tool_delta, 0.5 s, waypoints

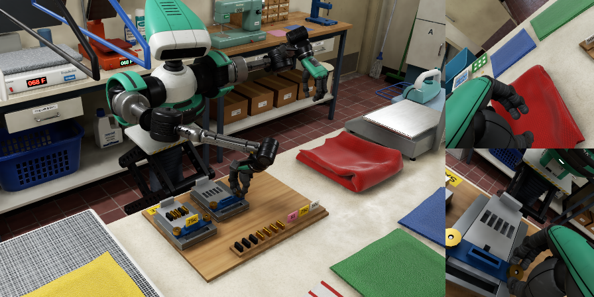R 68 807 1145, -1 100 -1, -54 0 84, 15, tips 15 31 124, 24 60 125, 5 63 124, -10 40 62, -21 39 56. L 333 606 1465, 1 100 -1, -67 1 74, 24, tips 15 -28 124, 24 -66 125, 7 -66 125, -10 -40 66, -22 -39 60. Base. Camera 870, 1 49 87, 100 -2 0

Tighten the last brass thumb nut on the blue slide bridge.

R500500500499500565485t502521492i498489496m500491496r500501495l500501497 L500500500t500500500i500499500r500500500l500500500 B500500500
